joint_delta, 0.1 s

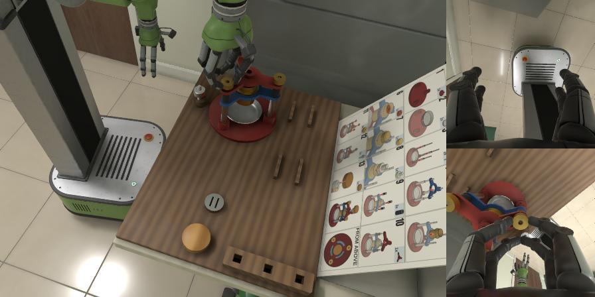R joints 7 -14 76 50 121 146 -102, 500 -250 1034, 0 0 -100, -81 -59 0, 22, tips 19 -19 146, 18 19 146, -18 5 142, -18 -6 142. L joints -16 -33 9 90 158 77 -96, 209 161 696, 0 0 -100, 0 -100 0, 126, tips 18 74 147, 18 -74 147, -18 -74 147, -18 74 147. Torso joints 830. Base. Camera 536 -793 1526, -2 58 -81, 99 12 6

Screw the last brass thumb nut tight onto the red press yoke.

R495545434540465543786485t500515494i500477491m500493497r500508497 B500500500
